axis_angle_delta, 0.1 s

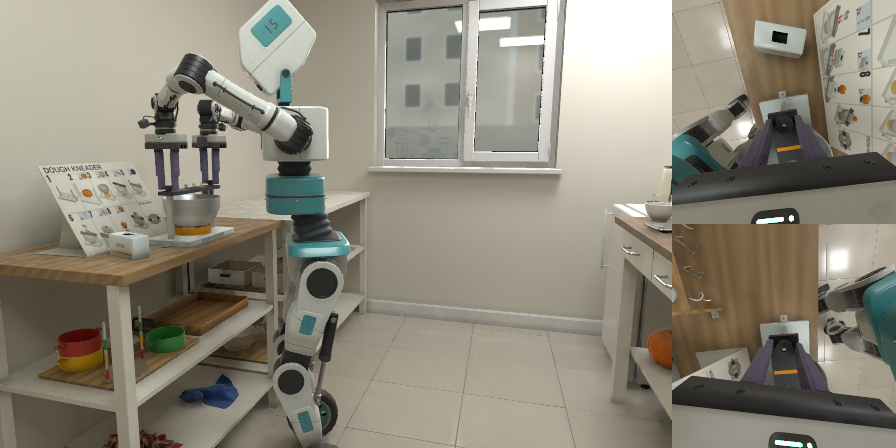R 340 -188 1055, 1 0 -100, -79 61 -1, 40. L 445 41 1055, 0 0 -100, 89 -45 0, 40. Base. Camera 109 1724 1189, -12 -98 -16, -99 12 0

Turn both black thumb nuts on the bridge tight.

right rotation: -0.03 -0.15 -0.99 0.1; gripper: 0.0
left position: 0.0 0.0 0.0; gripper: 0.0
